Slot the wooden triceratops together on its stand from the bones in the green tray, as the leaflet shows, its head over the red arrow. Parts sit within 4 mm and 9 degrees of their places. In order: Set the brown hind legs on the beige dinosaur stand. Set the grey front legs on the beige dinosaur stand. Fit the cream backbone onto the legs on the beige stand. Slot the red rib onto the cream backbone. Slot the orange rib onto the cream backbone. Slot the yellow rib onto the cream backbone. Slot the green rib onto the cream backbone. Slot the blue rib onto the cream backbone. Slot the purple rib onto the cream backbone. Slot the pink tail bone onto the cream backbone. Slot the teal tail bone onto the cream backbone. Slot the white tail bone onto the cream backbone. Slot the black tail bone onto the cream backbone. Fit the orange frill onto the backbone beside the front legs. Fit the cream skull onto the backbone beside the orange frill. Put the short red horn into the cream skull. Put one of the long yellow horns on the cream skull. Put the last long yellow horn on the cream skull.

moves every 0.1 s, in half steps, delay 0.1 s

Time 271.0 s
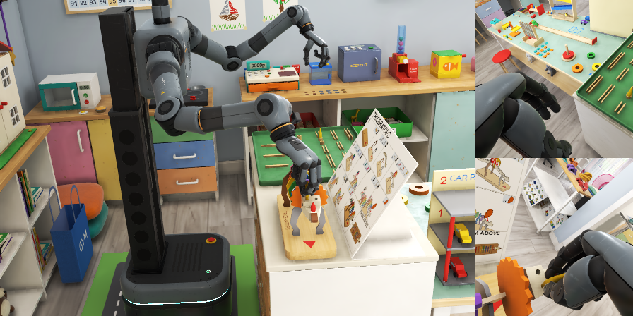C524 R533654544497600492564496424000t517540623i525561625m506552624r486543556e446627617 L573640807478595477408488537042t517483624i526424625m506424624r487460566e485636831

R500506500
R500508500
R500508500
R500508500
R500508500
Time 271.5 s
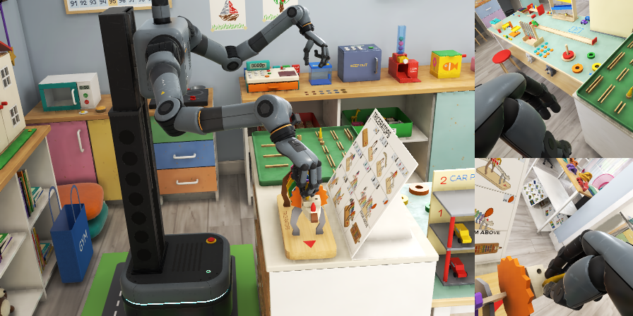C524 R533655544497600492564496424000t517540623i525561625m506552624r486543556e446628617 L573640807478595477408488537042t517483624i526424625m506424624r487460566e485636831

R500506500
R500504500
hold
hold
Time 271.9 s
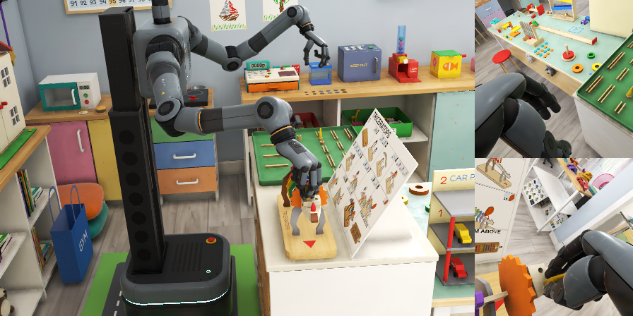C524 R533656544497600492564496424000t517540623i525561625m506552624r486543556e446628617 L573640807478595477408488537042t517483624i526424625m506424624r487460566e485636831

Rt502505498i499494498
Rt499500500i500499500
Rt500499500i500501500m500501500
Rt500499500i500502500m500502500
Rt500498500i500502500m500504500
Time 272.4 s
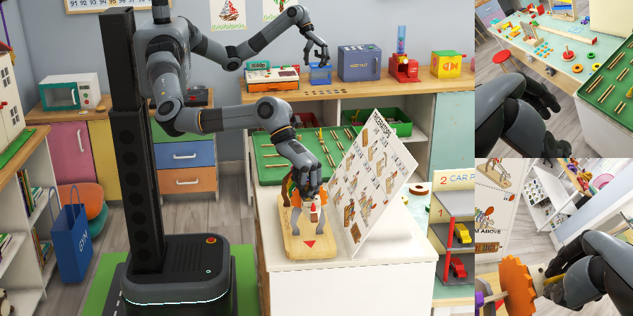C524 R533656544497600492564496424003t517538623i525563625m506552624r486543556e446628617 L573640807478595477408488537042t517483624i526424625m506424624r487460566e485636831

Rt500497500i500503500
Rt500493500i501505500m500510501r500499504
Ri500504499r500498506
Rt500495500i500501499r500497507
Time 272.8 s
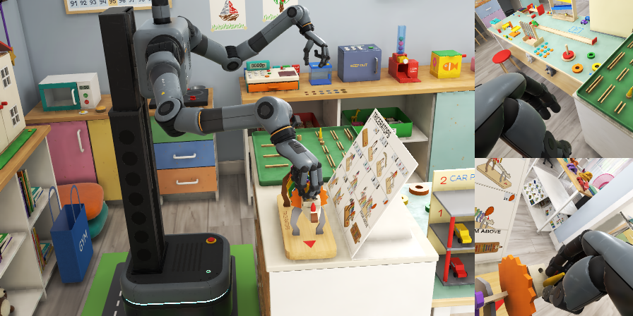C524 R533656544497600492564496424016t517532623i525567625m506561624r487542560e446628617 L573640807478595477408488537042t517483624i526424625m506424624r487460566e485636831

Ri500497500r500498506
hold
R499500502r500500503
R499496502
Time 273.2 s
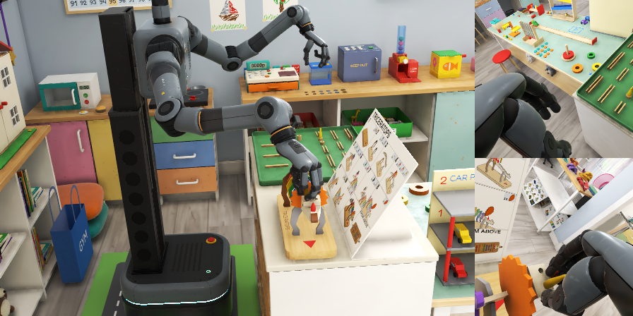C524 R533656544497600492564496424017t517530623i525565625m506563625r487540566e446628617 L573640807478595477408488537042t517483624i526424625m506424624r487460566e485636831

R500492500
R500492500
hold
hold
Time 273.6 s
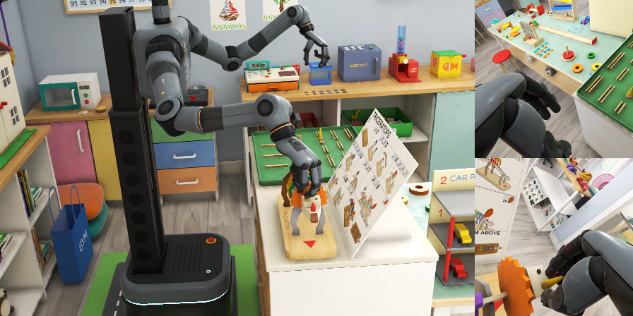C524 R533655545497600492564496424017t517530623i525564625m506563625r487540567e446627617 L573640807478595477408488537042t517483624i526424625m506424624r487460566e485636831

hold
R498476499t500494500i500505500m500506500
R500446500t500493500i501506500m500507500
R502420510500498500500
R506412526e503464487
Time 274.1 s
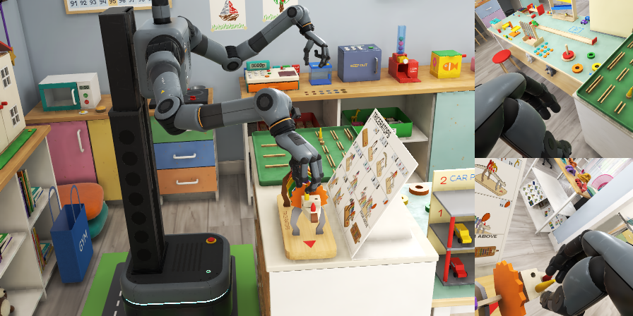C524 R533649544497600492564496423025t516526623i525568625m506568625r487540567e446625616 L573640806478595477408488537042t517483624i526424625m506424624r487460566e485636831

R511428554501494498500
R515460584503488500500
R519496598502486501500
R521520602502486501500
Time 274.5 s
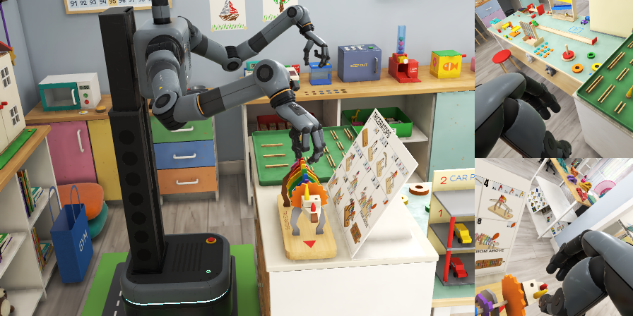C524 R535634555498600493568496427031t516523623i526570625m506570625r487540567e445623615 L573640807478595477408488537042t517483624i526424625m506424624r487460566e485637831

R522532603503486500500
R522534603503486500500
R521534605503486500500e488526511
R519532603503486500500
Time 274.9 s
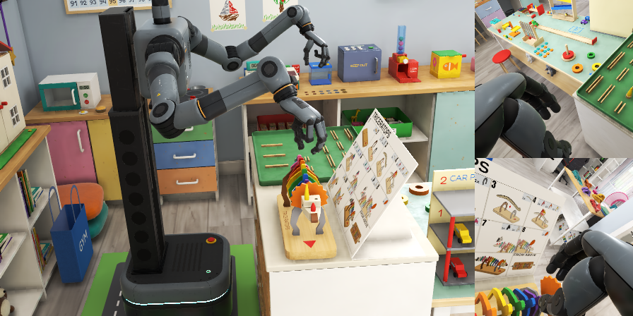C524 R540639580499600493576496435031t516523623i526570625m506570625r487540567e441631618 L573640807478595477408488537042t517483624i526424625m506424624r487460566e485637831

R521532602503486500500
R522532603503486500500
R522532603501486498500
R521532602501486498500
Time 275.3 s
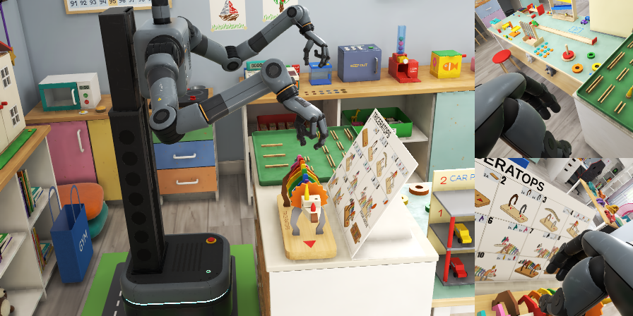C524 R544646602500600494582496443031t516523623i526570625m506570625r487540567e441637621 L573640807478595477408488537042t517483624i526424625m506424624r487460566e485637831

R521532602503486500500
R521532602503488500500
R521532602503486500500e519512511
R521530602501486498500
